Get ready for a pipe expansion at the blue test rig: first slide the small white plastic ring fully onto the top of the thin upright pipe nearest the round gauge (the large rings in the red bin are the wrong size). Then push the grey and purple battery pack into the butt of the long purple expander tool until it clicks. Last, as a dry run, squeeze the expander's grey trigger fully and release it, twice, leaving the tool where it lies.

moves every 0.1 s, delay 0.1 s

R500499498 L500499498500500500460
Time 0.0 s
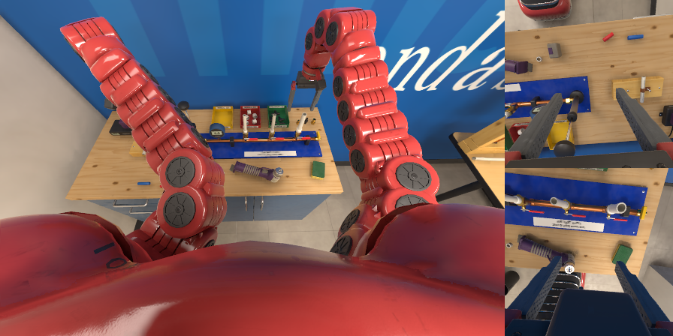C561 R548619384500600500600500503080e559557336 L406619362500600500400500497080e439554326

L500494499500500500460
Re499499501 L500487500500501500460e498498504
L502477509501506501500e499489508
L506469522503513502500e498481512
R500497499 L513469540504524504500e502476517
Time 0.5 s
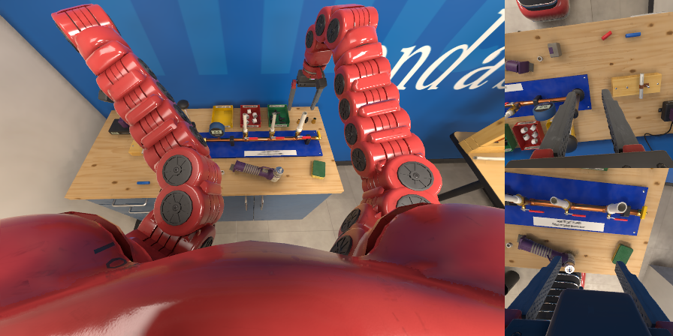C561 R548618384500600500600500503080e559556336 L407612365499600501400499501038e439552327

R500500498 L520479553506534507500e505482521
L529491561506543509500e511497523
L537503562506548511500e518509522
L544516555506551513500e528529520
L551524545505552515500e541545514
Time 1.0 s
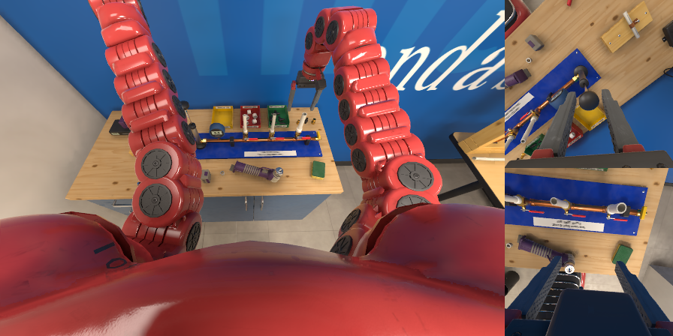C561 R548619384500600500600500503080e559556336 L419608391489599511421484559038e443547336

Re499498502 L554533530504551517500e552559505
R501499498 L555537516503550519500
L548538501502545519500e555556479
L538538489501538517500e542553472
R499498498 L532536481500532516500
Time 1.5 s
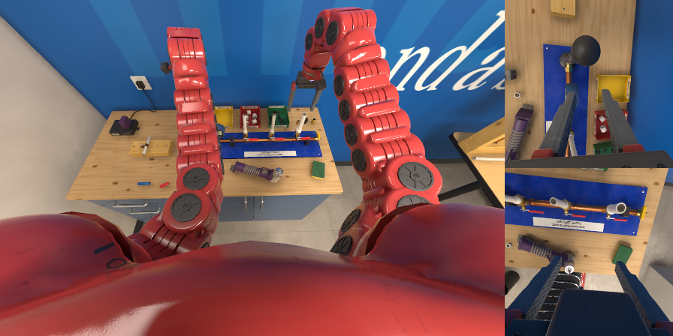C561 R548619384500600500600500503080e559556336 L442623402479594528490470595038e464572337

L527532476500529516500
L521531474499525515500
R498499499 L516534470498523514500
L515537466497522513500
R499499498 L514541460496522513500
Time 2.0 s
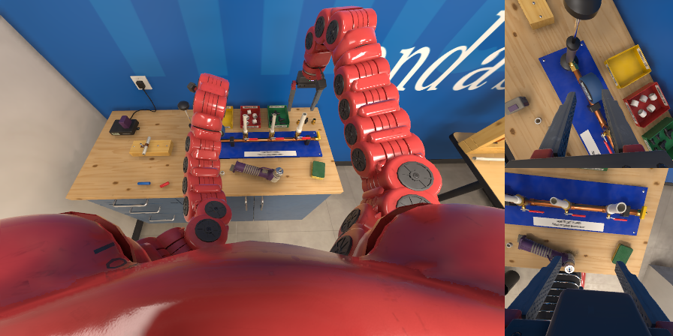C561 R548619384500600500600500503080e559556336 L454639390470587539539474588038e465597322

L512545454496521513500e469536468
L509550450496520513500e472534464
L505554448495519512500e475534463
L502558451495517511500e482541462
R500499499 L500559457496514509500e489543464
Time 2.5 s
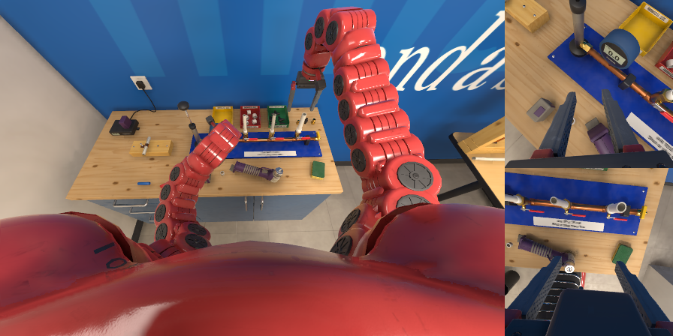C561 R548619384500600500600500503080e558556337 L459662369465582545570491571038e451615305

L499557467497510507500e493537469
L498551476498506504500e496529477
L499537486499503502500e498520486
L499523493
L500511497499501500500
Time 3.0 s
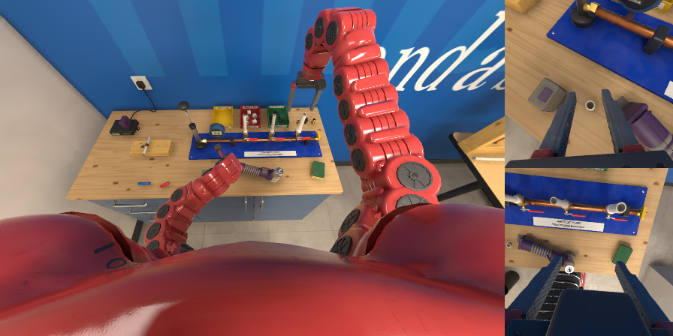C561 R548619384500600500600500503080e559556337 L458685357463581547579500562038e447631292

hold
hold
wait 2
L500498498
R499499499
L500498498
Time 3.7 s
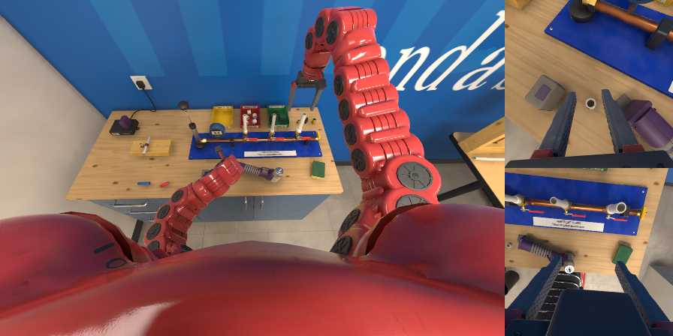C561 R548619384500600500600500503080e559556337 L458687357464581546579501561038e447632291

hold
hold
L500504499
L499510499
L499521499
L499530499501500500500
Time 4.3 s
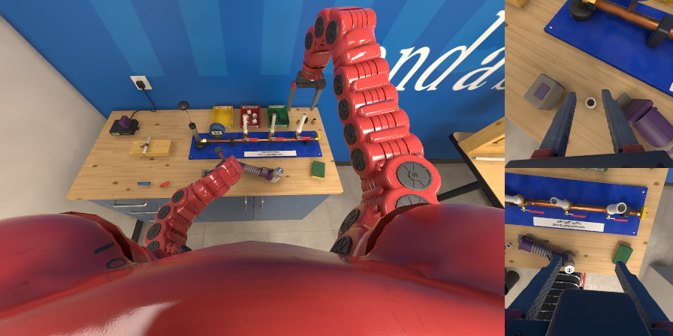C561 R548619384500600500600500503080e558556337 L458688357464581546579501561038e447633291

L500532499
R500499498 L500527498
L499519498
L500511499
L500504499
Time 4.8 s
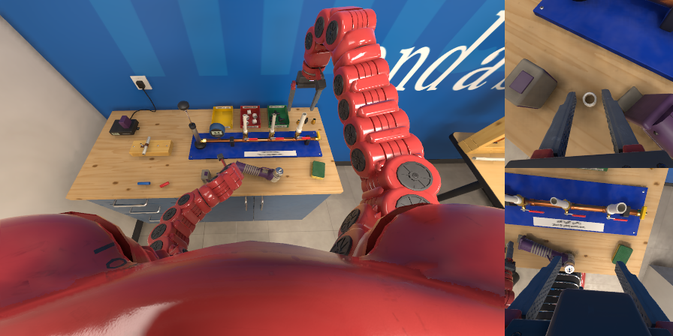C561 R548619384500600500600500503080e559556337 L458701357464581546579500561038e449640289

hold
hold
L500499499500500499462
hold
hold
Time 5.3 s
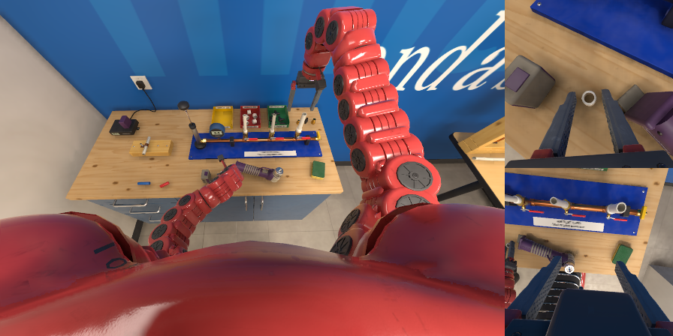C561 R548619384500600500600500503080e559556337 L458703357464581547579500561037e449640289

hold
hold
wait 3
L500493501
L502485503500501500500
L508472511500504500500
